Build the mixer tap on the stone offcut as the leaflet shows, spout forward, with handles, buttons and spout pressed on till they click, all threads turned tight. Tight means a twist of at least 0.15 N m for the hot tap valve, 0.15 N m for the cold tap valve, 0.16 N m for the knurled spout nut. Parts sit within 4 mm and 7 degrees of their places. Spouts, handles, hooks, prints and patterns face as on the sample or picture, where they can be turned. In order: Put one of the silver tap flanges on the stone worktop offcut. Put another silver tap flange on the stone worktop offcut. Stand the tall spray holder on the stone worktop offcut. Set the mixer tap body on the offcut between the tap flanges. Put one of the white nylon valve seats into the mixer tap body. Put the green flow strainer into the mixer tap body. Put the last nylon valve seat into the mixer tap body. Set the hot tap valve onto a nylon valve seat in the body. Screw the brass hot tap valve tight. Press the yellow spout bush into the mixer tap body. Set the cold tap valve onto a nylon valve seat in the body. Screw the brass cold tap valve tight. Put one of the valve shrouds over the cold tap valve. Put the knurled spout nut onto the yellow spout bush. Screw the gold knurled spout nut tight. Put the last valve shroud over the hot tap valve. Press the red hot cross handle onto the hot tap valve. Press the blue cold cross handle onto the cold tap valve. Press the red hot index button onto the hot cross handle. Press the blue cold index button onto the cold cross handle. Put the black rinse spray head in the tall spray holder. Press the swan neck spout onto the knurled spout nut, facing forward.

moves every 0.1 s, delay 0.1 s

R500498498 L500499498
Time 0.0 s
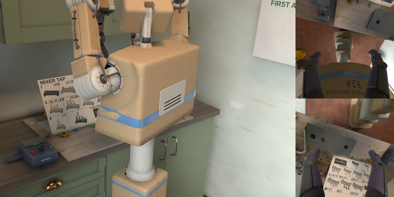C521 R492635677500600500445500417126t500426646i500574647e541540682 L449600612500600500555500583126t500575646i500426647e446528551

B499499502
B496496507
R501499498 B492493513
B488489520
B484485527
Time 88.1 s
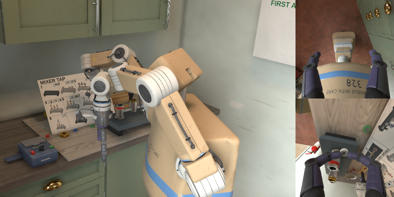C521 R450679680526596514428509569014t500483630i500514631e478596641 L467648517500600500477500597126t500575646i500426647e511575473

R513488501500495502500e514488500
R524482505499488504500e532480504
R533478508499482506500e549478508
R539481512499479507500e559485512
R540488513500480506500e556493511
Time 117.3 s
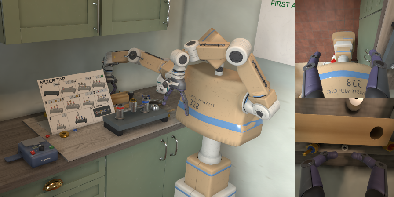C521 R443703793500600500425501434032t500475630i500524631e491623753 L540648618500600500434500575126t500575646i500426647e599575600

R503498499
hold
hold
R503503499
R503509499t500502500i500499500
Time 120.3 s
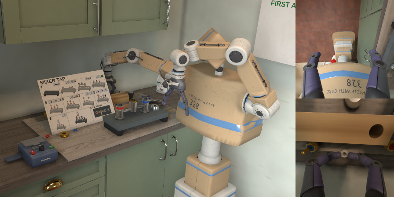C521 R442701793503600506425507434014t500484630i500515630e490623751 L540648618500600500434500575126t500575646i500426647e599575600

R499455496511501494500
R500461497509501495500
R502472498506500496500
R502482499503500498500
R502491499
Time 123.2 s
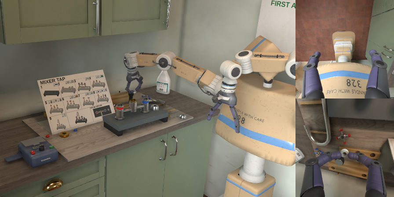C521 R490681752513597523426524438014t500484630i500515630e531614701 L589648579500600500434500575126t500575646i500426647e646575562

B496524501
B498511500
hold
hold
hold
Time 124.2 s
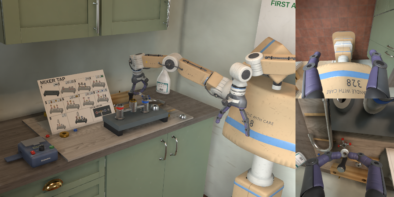C521 R497681747513597523426524437014t500484630i500515630e540614695 L596648574500600500434500575126t500575646i500426647e655575555

R509490490498500501500
R514484479496501502500
R517481469493501504500
R517480461491501506500
R515482456489502506500
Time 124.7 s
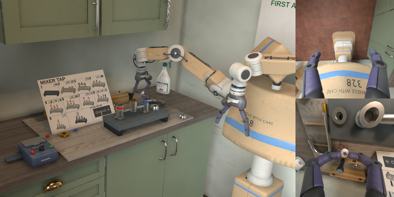C521 R501675737508599515424515436014t500484630i500515630e547602696 L595648574500600500434500575126t500575646i500426647e655575555

R512486455490502505500
R509492459492501504500
R506499470494500502500
R505503483
R503503492498501500500
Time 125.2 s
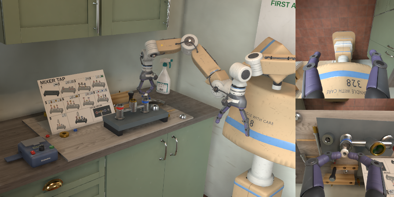C521 R506671717500600501423501437014t500484630i500515630e561591703 L596648574500600500434500575126t500575646i500426647e655575556

hold
R502498499499500500500
hold
R502498500
hold
hold
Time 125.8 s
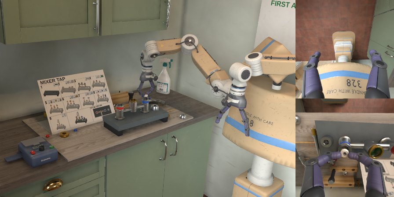C521 R506672716500600500422500437014t500484630i500515630e561591704 L595648574500600500434500575126t500575646i500426647e655575555

hold
hold
hold
R501498500
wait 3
R502500499
R502502499
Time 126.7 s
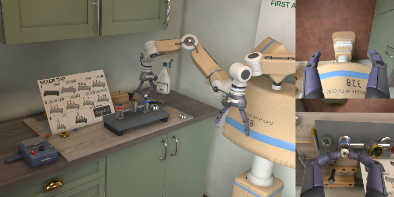C521 R506672716500600500422500437014t500484630i500515630e561591704 L595648574500600500434500575126t500575646i500426647e655575556

R502503500
R502504500
R502504500
R502504500
R502504499
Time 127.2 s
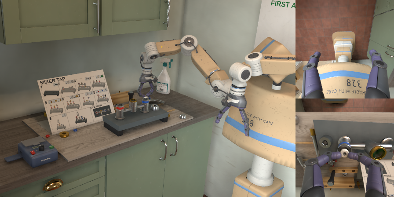C521 R506674716500600500422500437014t500484630i500515630e561593705 L595648574500600500434500575126t500575646i500426647e655575556

R502504499
R502504500
R502503500
R502502500
hold
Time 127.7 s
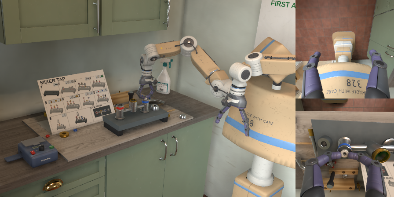C521 R506677716500600500423500437014t500484630i500515630e561594706 L595648574500600500434500575126t500575646i500426647e655575555

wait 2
Rt500502499i500497499
Rt500500499i500499500
Rt500498500i500502500
Rt500495500i500505500
Ri500506500
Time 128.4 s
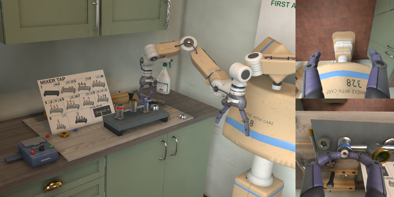C521 R506677716500600500422500437015t500483629i500515630e561594706 L595648574500600500434500575126t500575646i500426647e655575555

hold
hold
hold
R502497500
R502493500
R502487499
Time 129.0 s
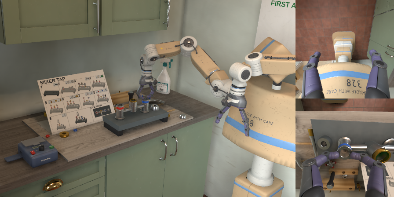C521 R506677716500600500422500437025t500479630i500520630e561594706 L595648574500600500434500575126t500575646i500426647e655575556

R502481499
R502480499
R502484499
R502490500
hold
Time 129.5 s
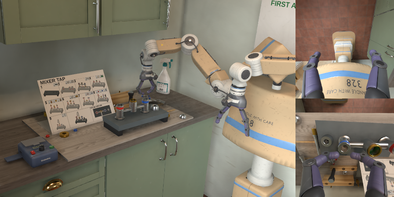C521 R506669716500600500422500437025t500479630i500521630e561591703 L595648574500600500434500575126t500575646i500426647e655575555

hold
hold
Rt500499501i500501501
Rt500494506i500507506
Rt500478515i500523515
Rt500464516i500541516
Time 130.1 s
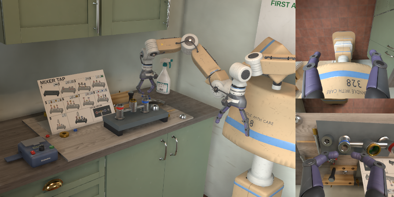C521 R506669716500600500422500437033t500474634i500525635e561590702 L595648574500600500434500575126t500575646i500426647e655575556

Rt500459510i500544509
Ri500531501
Rt500483498
hold
hold
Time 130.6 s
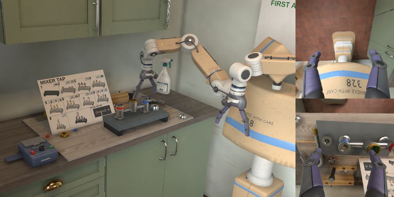C521 R506669716500600500422500437126t500427647i500573647e561590702 L595648574500600500434500575126t500575646i500426647e655575556

R501498505499496502500t500505500i500494500
R499498511498491504500t500513500i500488500
R497498517497484507500t500512500i500489500
R495499521496477510500t500509499i500490499
R494501522496472513500t500506500i500489500
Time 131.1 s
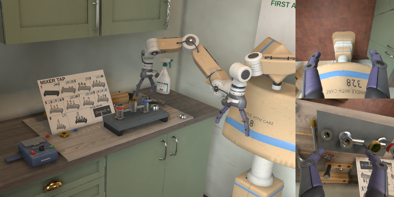C521 R504669722493600495435492424107t500438646i500562647e563591705 L595648574500600500434500575126t500575646i500426647e655575556

R493502521497470515500t500505500i500489500
R492503519499470517500t500506500i500488500
R491504519500469519500t500507500i500489500
R491504519501470519500t500507500i500489500
R490504519502472519500t500508500i500488500
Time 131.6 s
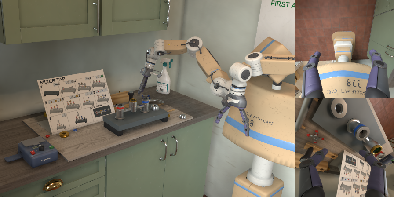C521 R498671732471594481491477403080t500448646i500545647e571597717 L596648574500600500434500575126t500575646i500426647e655575555

R489506519504473519500t500508500i500488500
R489506518505476518500t500508500i500489500
R492504514504484513500t500508500i500495500
R495502510503491508500t500511500i500496500
R498500505502496504500t500508500i500499500
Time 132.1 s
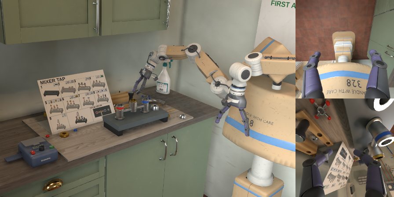C521 R491674741455584470537487408053t500461646i500531647e573607723 L595648574500600500434500575126t500575646i500426647e655575555

Rt500502499i500492498
Rt500504500i500499500
Rt500504499i500496499
Rt500504500i500502500
Ri500502500 B502494500
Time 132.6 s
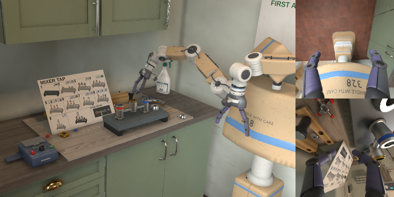C521 R491675742454584470539489409040t500469646i500527646e572608724 L595648574500600500434500575126t500575646i500426647e655575555

B505484500
B508472500
R498502502 B511462500
B514452500
B516446500
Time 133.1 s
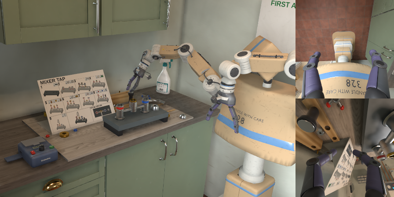C521 R479675750454584470539489409041t500470646i500529646e562609730 L584648582500600500434500575126t500575646i500426647e645575562

B518440500
B519439500
B518439500
B518440500
B516444500
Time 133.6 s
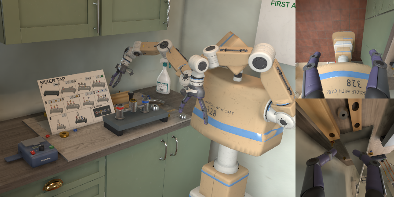C521 R450675768454584470539489408041t500470646i500529646e534608747 L555648599500600500434500575126t500575646i500426647e617575579

B514452499
B512460499
B509470500
B505482500
B502493500
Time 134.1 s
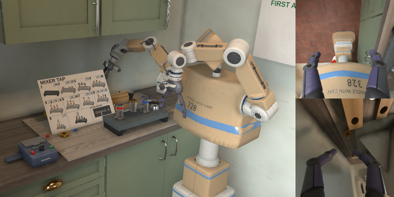C521 R430675780454584470539489409041t500470646i500529646e514608761 L535648612500600500434500575126t500575646i500426647e596575592

hold
hold
hold
hold
hold
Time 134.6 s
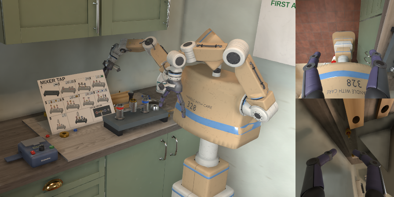C521 R430674780454584470539489408041t500470646i500529646e512608762 L535648612500600500434500575126t500575646i500426647e594575593

hold
hold
R502502494501500500500
R500508489502500499500
R497519483505501497500
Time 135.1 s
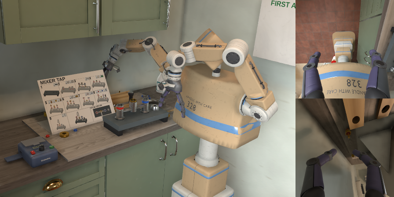C521 R430676779454584471539489408041t500470646i500529646e512608762 L535648612500600500434500575126t500575646i500426647e594575593

R496531480508502495500
R496536481509502495500
R497536486508501495500
R498527491506501496500
R499517495
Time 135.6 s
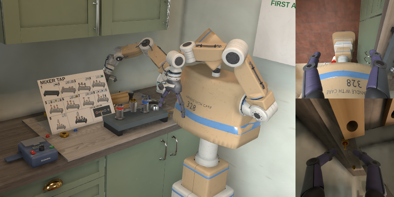C521 R427694770461591484536499407041t500470646i500529646e507610760 L535648612500600500434500575126t500575646i500426647e594575593

R501507498501500500500
R502500499
L502499500
hold
hold
hold
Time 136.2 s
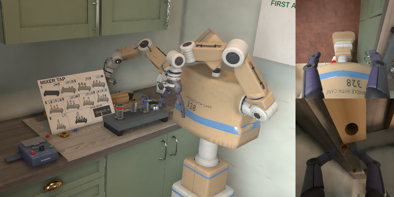C521 R427697770462591486536500407041t500470646i500529646e506611760 L535648612500600500434500575126t500575646i500426647e594575593

R500503499500499500500
R498508498t500504500i500496500
R496513498500499500500t500508498i500488497
R495516497t500503500i500497500
R495515497t500511497i500485496
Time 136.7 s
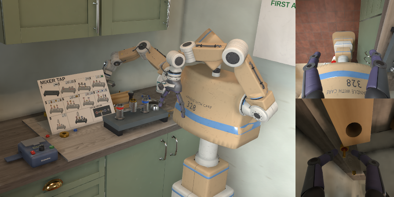C521 R425702769462591485537500407030t500476645i500522645e503614759 L535648612500600500434500575126t500575646i500426647e594575593

R497510498t500498501i500503502
R499504499
Rt500495502i500507502
Rt500498501
Rt500504500i500495500
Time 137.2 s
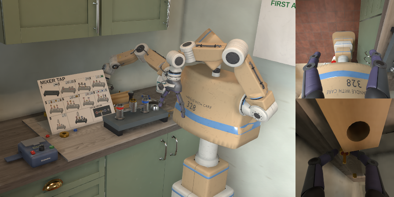C521 R423706769462591485537500407033t500474646i500524647e500618759 L535648612500600500434500575126t500575646i500426647e594575593

Rt500505500i500495500
Rt500505500i500495500
Rt500505500i500495500
Rt500505500i500495500
Rt500506498i500491497
Rt500519492i500472487
Rt500530483i500458473
